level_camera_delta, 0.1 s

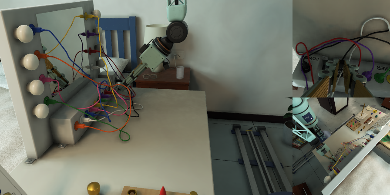R -109 398 1039, -68 72 12, -17 0 -98, 12. Camera 479, -1 41 91, 100 2 0

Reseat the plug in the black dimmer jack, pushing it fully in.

R496501504500500502488
